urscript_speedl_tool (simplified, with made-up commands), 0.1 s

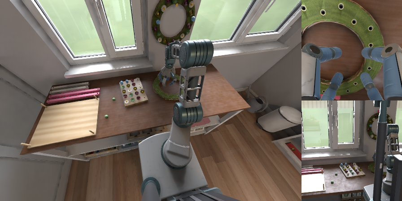R 131 610 610, 0 100 0, -90 0 45, 62, tips 0 -40 158, 40 0 157, 0 40 158, -41 0 157. Base. Camera 1490, 0 82 57, 100 0 0

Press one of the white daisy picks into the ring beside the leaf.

speedl(in_tool([0.102, 0.199, -0.001, 0.00, 0.00, 0.00]), a=5)
rq_move(157)
set_thumb([0.000, 0.000, 0.000])
set_index([0.000, 0.000, 0.000])
set_middle([0.000, 0.000, 0.000])
set_ring([0.000, 0.000, 0.000])
set_base([0.000, 0.000, 0.00])
